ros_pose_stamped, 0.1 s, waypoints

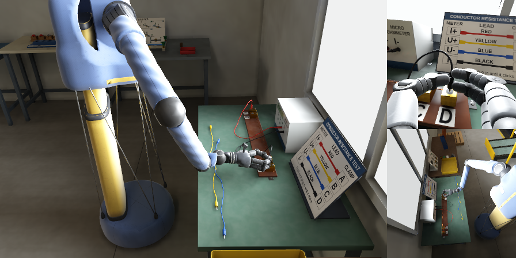R 723 -597 78, 98 -12 -14, -12 -99 2, 3, tips 0 -15 160, 15 9 160, -15 12 162. Base. Camera 100 -1806 1066, 16 84 -52, 98 -21 -3
pose: {position: {x: 0.7228, y: -0.5972, z: 0.0783}, orientation: {x: 0.754, y: -0.037, z: 0.654, w: 0.046}}
gripper: {position: 0.0029}
thumb: {thumb_x: 0.0000, thumb_y: -0.0151, thumb_z: 0.1596}
index: {index_x: 0.0152, index_y: 0.0089, index_z: 0.1601}
middle: {middle_x: -0.0152, middle_y: 0.0117, middle_z: 0.1615}
base: {forward: 0.0000, left: 0.0000, turn_left: 0.000}

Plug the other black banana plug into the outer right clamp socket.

pose: {position: {x: 0.7228, y: -0.5972, z: 0.0683}, orientation: {x: 0.755, y: -0.036, z: 0.653, w: 0.047}}
gripper: {position: 0.0000}
thumb: {thumb_x: 0.0000, thumb_y: -0.0020, thumb_z: 0.1516}
index: {index_x: 0.0152, index_y: -0.0010, index_z: 0.1541}
middle: {middle_x: -0.0152, middle_y: 0.0003, middle_z: 0.1549}
base: {forward: 0.0002, left: 0.0004, turn_left: 0.000}
